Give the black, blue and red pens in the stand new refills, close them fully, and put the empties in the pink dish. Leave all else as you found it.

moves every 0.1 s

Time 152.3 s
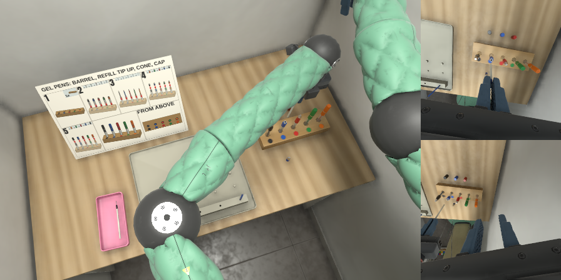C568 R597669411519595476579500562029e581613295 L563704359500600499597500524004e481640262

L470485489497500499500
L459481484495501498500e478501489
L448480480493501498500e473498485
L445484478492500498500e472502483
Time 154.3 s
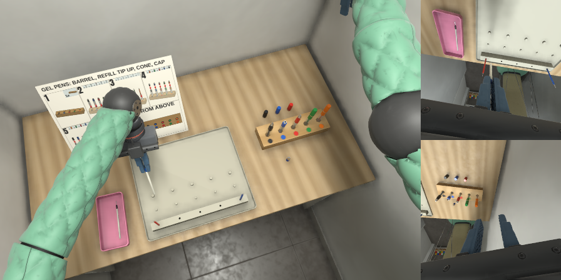C568 R597668411519595476579500562029e581613295 L451712308511588454598499521004e421644209

L454524469494501499500e494514491
L455524469494500499500e496503492
L454524468494500499500e497503494
L457523469495501500500e497510494
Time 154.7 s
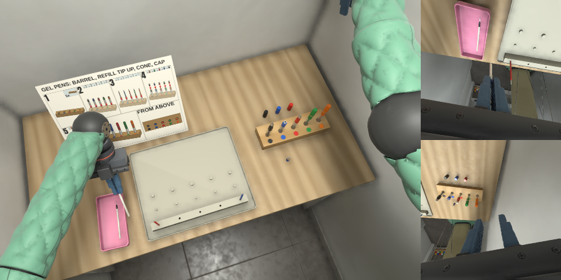C568 R596668411519595476579500562029e582613295 L431724295512583446598499521004e416645201

L458524469495501500500e497517494
L463521473496500499500e499515498
L473517478496500500500
L484508487
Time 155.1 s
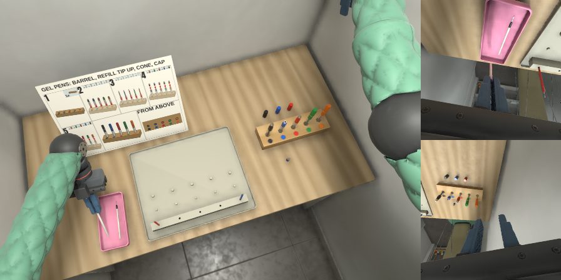C568 R596668411519595476579500562029e582613296 L415733284513579441598500521004e413649195

L493503494
L499500498500500500500
hold
hold
